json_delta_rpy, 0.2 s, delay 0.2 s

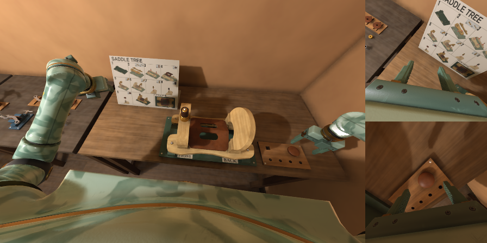R 384 -560 87, 0 1 -100, -49 -87 -1, 85. L 465 403 275, 57 23 -79, 37 -93 0, 62. Base. Camera 96 7 654, 54 6 -84, 11 -99 0

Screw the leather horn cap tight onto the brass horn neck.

{"right": {"position": {"x": -0.1, "y": -0.5, "z": -2.3}}}
